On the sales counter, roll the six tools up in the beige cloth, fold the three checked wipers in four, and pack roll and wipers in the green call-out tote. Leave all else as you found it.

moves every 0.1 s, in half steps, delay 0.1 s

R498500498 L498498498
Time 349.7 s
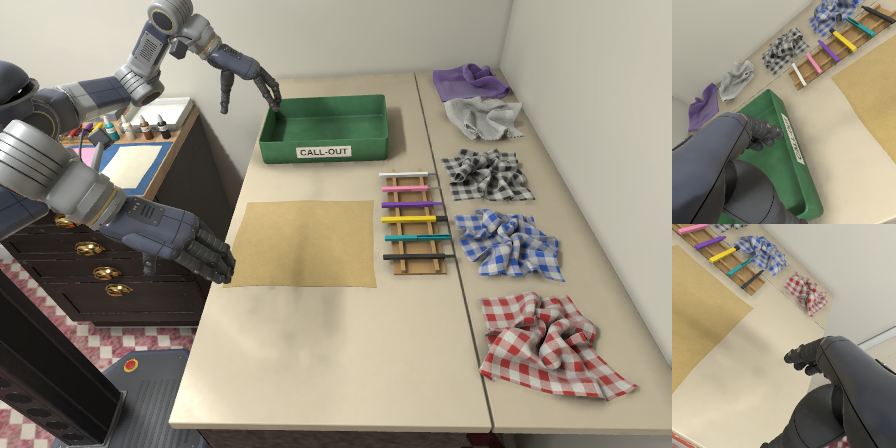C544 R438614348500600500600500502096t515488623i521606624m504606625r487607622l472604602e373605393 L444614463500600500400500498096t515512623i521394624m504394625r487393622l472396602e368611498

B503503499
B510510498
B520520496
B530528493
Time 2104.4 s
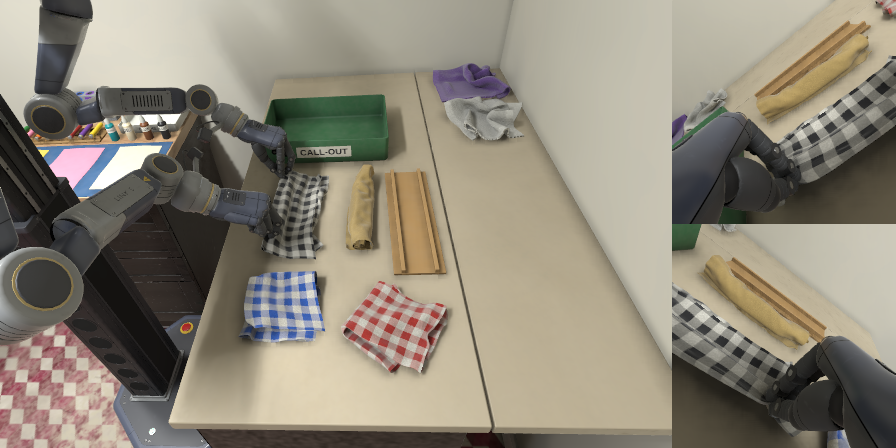C544 R454651401524597508597476502000t515540626i525549625m505550626r490543556l478542551e404592320 L457651450523597490404524511000t515460625i523454624m506448625r490457556l478458551e344601448

R482506501 L482506501
R482506501 L482506501
R482506501 L482506503
R482506501 L482506501
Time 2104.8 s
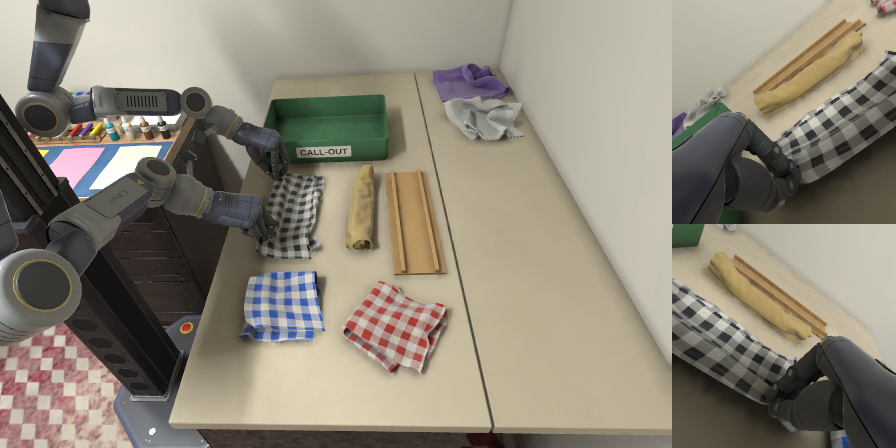C544 R451652401524597508597476502000t515540626i525549625m505550626r490543556l478542551e403592320 L453652451523597491404524511000t515460625i523454624m506448625r490457556l478458551e341599447

R482506501 L482506501
R484506501 L484506501
R488504502 L488504500
R490502502 L490502502
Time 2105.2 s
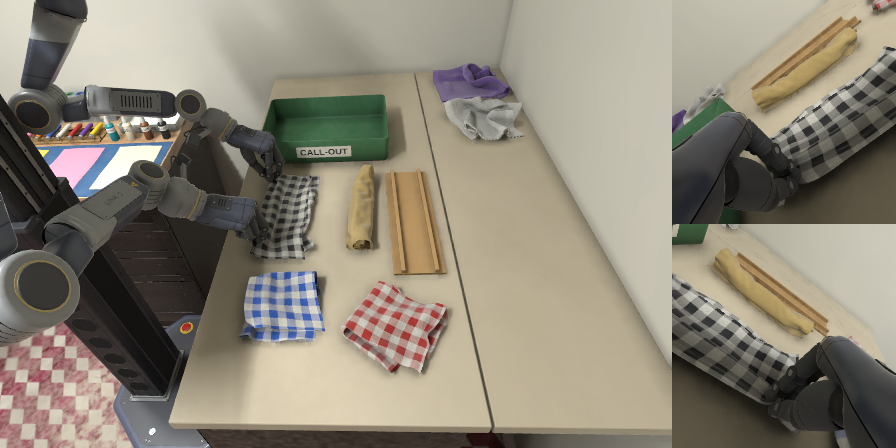C544 R448654401524597508597476502000t515540626i525549625m505550626r490543556l478542551e402593320 L450654451523597490404524511000t515460625i523454624m506448625r490457556l478458551e338598447

L494502502
L496500500
R498500500
hold
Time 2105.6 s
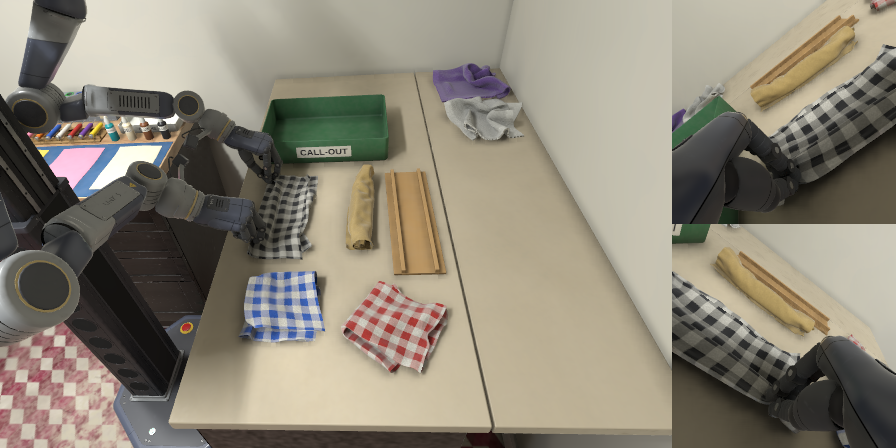C544 R447654402524597508597476502000t515540626i525549625m505550626r490543556l478542551e402593320 L449654451523597491404524511000t515460625i523454624m506448625r490457556l478458551e337597448

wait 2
R498500502498500502500 L498502502500500502500
R498502502498498504500 L498504502500500504500
R498504502500498506500 L498504502500500506500
R498504502500500506500 L498504502500502506500
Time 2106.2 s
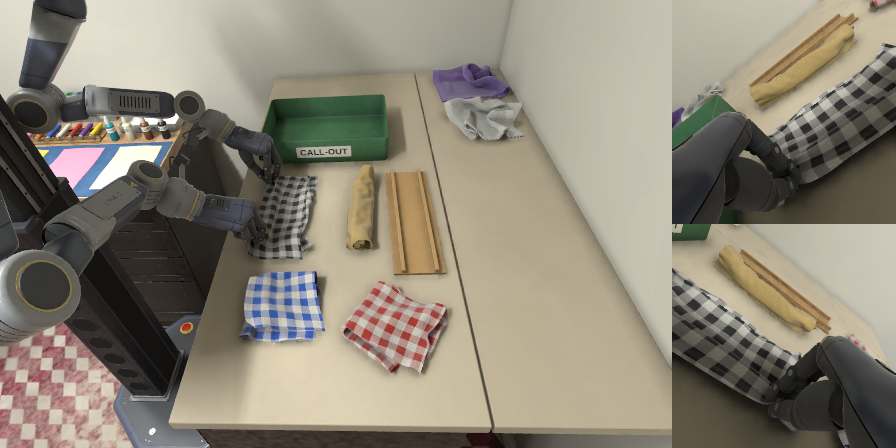C544 R447654402522597507597477503000t515540626i525549625m505550626r490543556l478542551e402593321 L449655451521597490403522511000t515460625i523454624m506448625r490457556l478458551e338597447

R496504502500500506500 L500504502500502506500
R496504502500500506500 L498504502502500506500
hold
hold
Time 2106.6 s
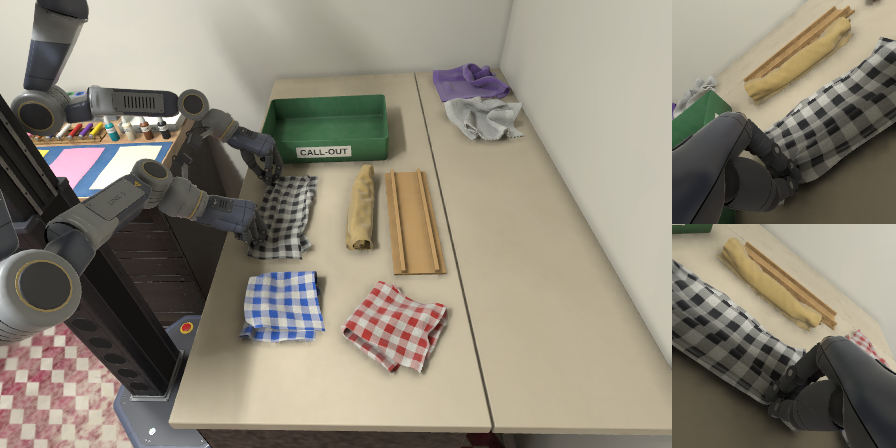C544 R446656402518598507598482503000t515540626i525549625m505550626r490543556l478542551e403593321 L449656451517598491402518512000t515460625i523454624m506448625r490457556l478458551e340599447

L498498500
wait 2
Rt502522492i496492497 Lt502483493i498506497
R498498500500498502500t501511496i498500500m501499498r500499502l501499502 L498498500500500502500t502492496i500498500m500500498r500502502l501501502
R498496500t500496498i500511501m501511499r500498506l501499503 L498496500t501506499i502486502m500490500r501504505l501503504
R498496500500500504500t500487499i501517500m501516500l500499505 L498496500500500502500t501513500i502479502m500485501r500501506l501502507
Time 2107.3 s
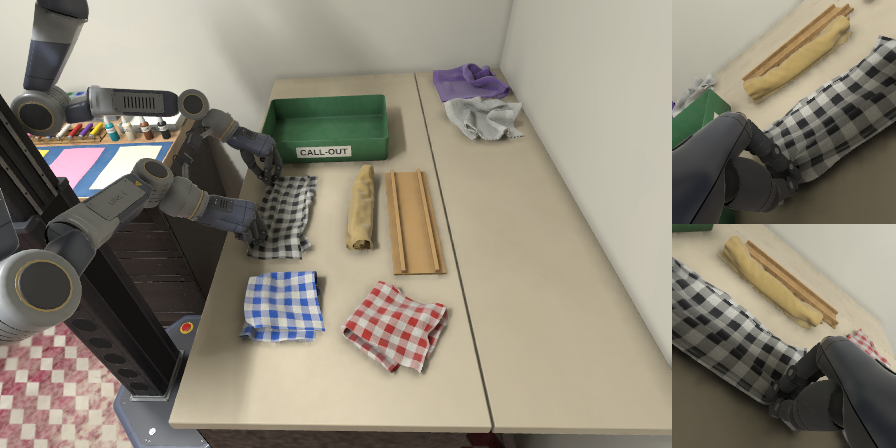C544 R446655402516598507599483504000t515540626i524551626m506551625r490542557l478541552e403593320 L448656451515598491402516512000t514460624i522454624m506447624r490458557l478459552e340599446

R498496500t500484499i500517500m500516500r500499508l500499504 L498496500500500504500t501516501i501484500m500486502r500501505
R498496500500500504500t500487500i500511499m500509501 L500496500500500504500t500511501i500487500m500492501l500500504
R498496500500500504500t500495500i499504499r500499503l500500502 L498496500500502504500t500504500i500495499m500498500r500500502
R498494502500500504500i500500499r500500502 L498496502502500504500i500497500r500500502
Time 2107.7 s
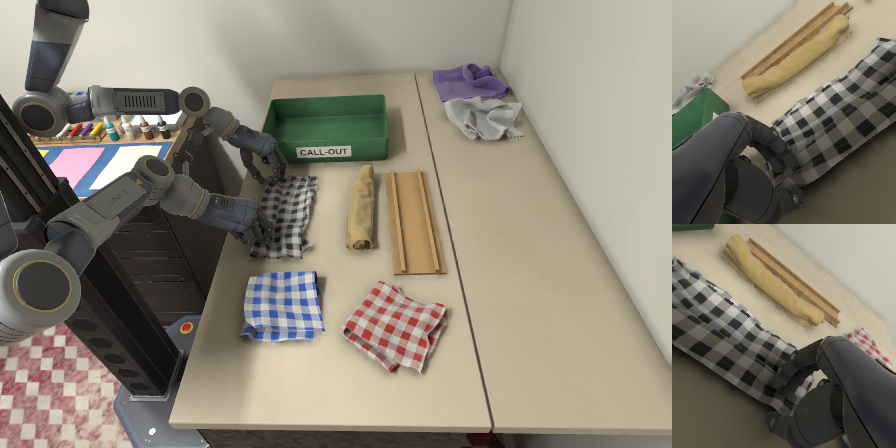C544 R446655402514599507599486503026t515527624i524568626m506567625r490540565l478540556e403593320 L448655451513599491402514512025t515473624i524435625m506432626r490460563l479461558e341599446

R498494502500500504500r500500501l500500502 L498496502502500504500r500500502l500500501
R498494500500500504500 L498494500r500500502
R502490498500500504500 L500490498500500504500
R504484498500500504500l501500501 L502486500500500506500r500500501
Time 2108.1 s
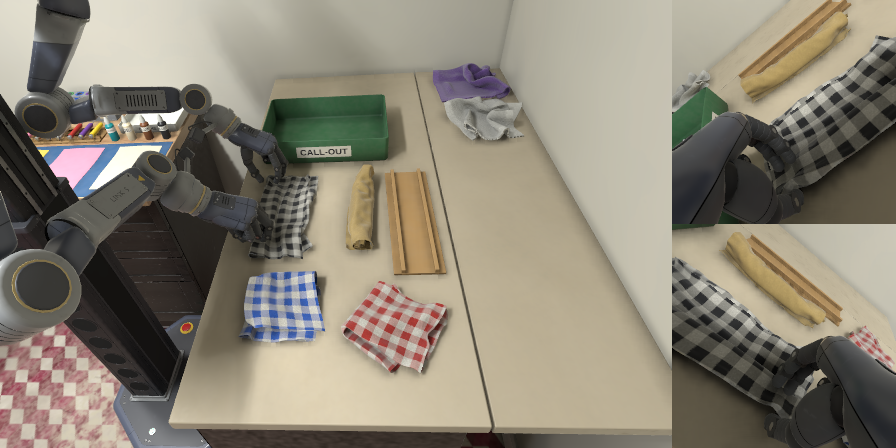C544 R446654402510599507599490503027t515526624i524568625m506568626r490540566l478540558e403592320 L448654451510599492401511513027t515474624i524432625m506432625r490460565l478461559e343600446

R504482500500500504500e512490496 L506480502
R504480502500498506500l501499501e512490496 L506478500500500504500
R506478500500498506500e508494496 L506478500500500506500
R506478500500500504500e506496496 L506480502502502506500
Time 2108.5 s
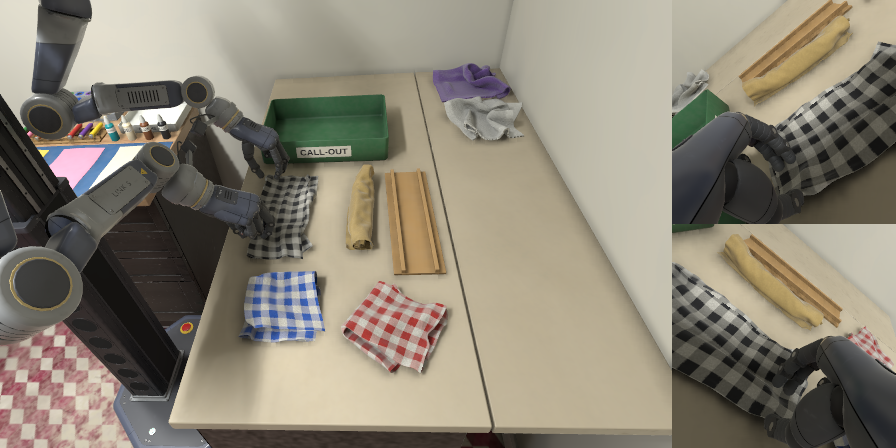C544 R447650402507600507600493504027t515526624i524568625m506568626r490540566l479540559e405591319 L450650451507599492401508513027t515474624i524432625m506433625r490460566l478461560e345601447

R504480500500500504500 L506480500502502504500
R506480498500500506500 L506478500500500504500
R506478498 L506478500500500506500
R506480500500500504500 L504480502
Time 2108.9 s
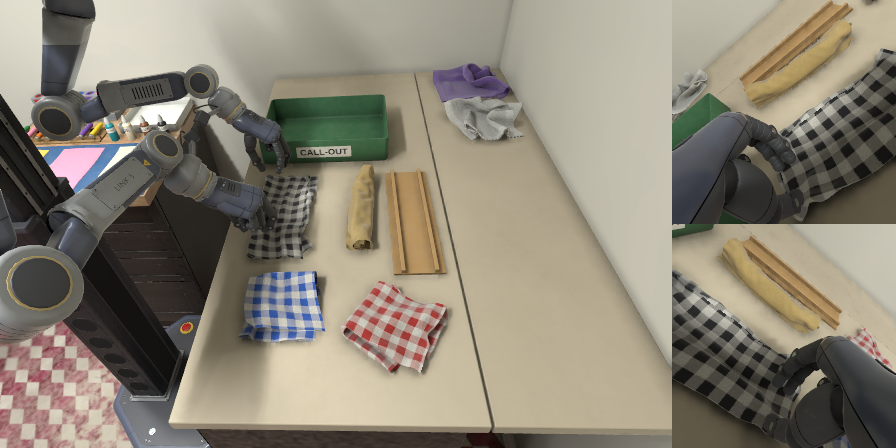C544 R449646401503600507600497504027t515526624i524568625m506568626r490540566l479539560e407590319 L451646451503600492401504513027t515474624i524432625m506433625r490460566l478461560e348603448

R504484500500500504500 L504482502500500504500
R502488500 L502488500
L500494502
hold
